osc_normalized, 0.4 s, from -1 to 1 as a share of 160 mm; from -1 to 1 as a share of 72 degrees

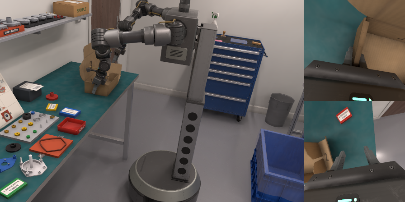R 531 -277 108, 34 0 -94, 0 -100 0, 58. L 538 134 21, 32 0 -95, 0 -100 0, 13. Base. Camera -39 1702 791, 11 -89 -44, -98 -17 11

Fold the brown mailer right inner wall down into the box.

[0.009, -0.002, -0.189, 0.000, 0.001, 0.002, -0.05, 0.000, 0.000, 0.000, 0.000, 0.000, 0.000, 0.77, 0.000, 0.000, 0.000]
